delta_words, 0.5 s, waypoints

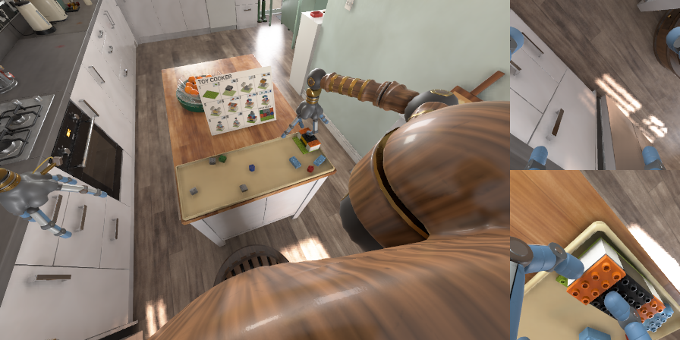R 286 706 698, 5 99 -12, 38 -13 -91, 40, tips 0 -30 163, 142 0 161, 0 30 163, -141 0 162. L -683 602 216, 0 100 0, 91 0 42, 195, tips 0 110 179, 110 0 179, 0 -110 179, -110 0 179. Camera 765, 0 85 52, 100 0 0

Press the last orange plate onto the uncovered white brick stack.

R up 4t500500500i504500496m500500500r494500494 L right 0
